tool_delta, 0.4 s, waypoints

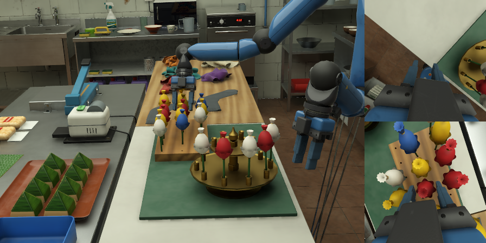R -21 590 1816, -8 91 -41, -98 0 19, 54. L 293 520 1118, -21 97 -12, -48 0 88, 38. Base. Camera 738, -1 34 94, 100 4 0

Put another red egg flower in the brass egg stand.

R493500517500500500489 L500501500500500501500 B500500500
